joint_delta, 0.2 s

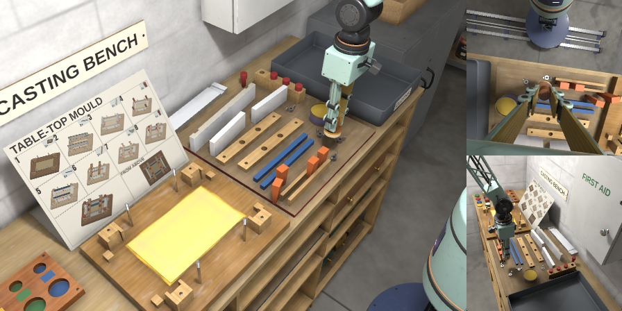R joints -1 19 136 3 25 -2, 525 19 148, 1 2 -100, 0 100 2, 28. Torso joints 131. Camera 85 977 996, 47 -54 -70, -76 -65 0

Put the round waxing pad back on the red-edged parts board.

R555510511463481479494
